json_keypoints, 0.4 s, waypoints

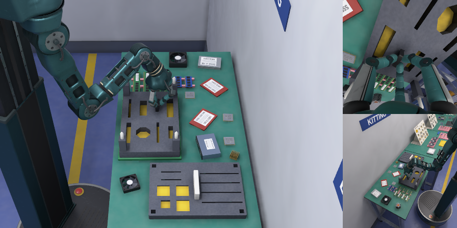R 296 298 78, -6 -4 -100, -91 -40 7, 10, tips 0 -15 152, 11 6 150, -11 6 151. Base. Camera 808 -923 1351, -24 66 -71, 93 36 1
{"arm": {"points": [303.2, 302.3, 198.2, 310.2, 304.0, 77.5, 282.6, 291.9, 79.5], "thumb": [0.0, -15.3, 152.3], "index": [11.0, 6.4, 150.4], "middle": [-10.5, 6.1, 150.8]}, "base": [0.0, 0.0, 0.000]}

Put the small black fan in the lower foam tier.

{"arm": {"points": [282.1, 293.2, 189.5, 300.0, 300.1, 70.6, 281.7, 292.1, 69.1], "thumb": [0.0, -2.5, 145.5], "index": [10.0, -0.7, 148.5], "middle": [-8.3, -1.1, 148.4]}}
